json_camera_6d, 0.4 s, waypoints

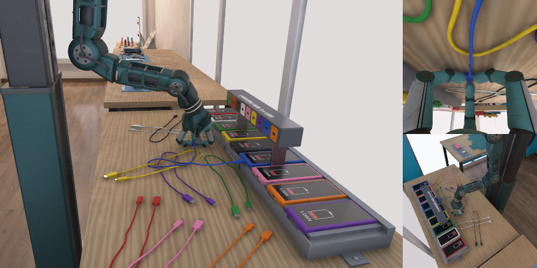R -25 28 1051, -8 64 76, -89 -39 23, 15, tips 0 -18 136, 16 9 136, -9 5 137. Base. Camera 412, 4 -93 -36
{"arm": {"position": [-0.025, 0.028, 1.051], "rotation": [-0.445, 0.661, -0.604, -0.892, -0.390, 0.230], "gripper": 0.015, "thumb": [0.000, -0.018, 0.136], "index": [0.016, 0.009, 0.136], "middle": [-0.009, 0.005, 0.137]}, "base": [0.000, 0.000, 0.000]}

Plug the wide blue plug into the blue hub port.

{"arm": {"position": [-0.025, 0.032, 1.052], "rotation": [-0.440, 0.610, -0.659, -0.894, -0.363, 0.262], "gripper": 0.006, "thumb": [0.000, -0.014, 0.134], "index": [0.010, 0.006, 0.133], "middle": [-0.002, 0.001, 0.133]}, "base": [0.000, 0.000, 0.000]}
